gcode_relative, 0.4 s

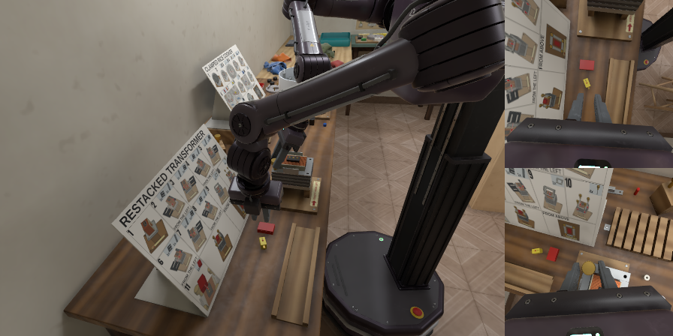R 467 58 155, 42 3 -91, 8 -100 0, 34. L 520 278 142, -7 -25 -96, -96 27 0, 20. Base. Camera 514 775 629, 3 -82 -57, -100 0 -6

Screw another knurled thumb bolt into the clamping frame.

T1 G91 G1 X8.2 Y-11.6 Z24.5 A-0.1 B0.2 C-1.0 S34.5
